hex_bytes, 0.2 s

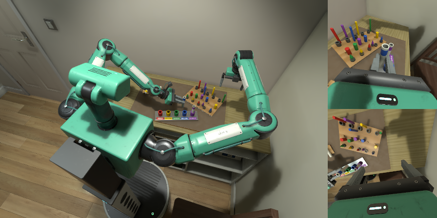R 393 763 734, -1 100 0, 96 1 -27, 110. L 116 911 743, 89 44 -6, -7 1 -100, 17. Base. Camera 1044, -1 80 60, 100 1 0

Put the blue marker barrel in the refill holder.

80080080080080080000083A8978446557FF8D0E24800800800
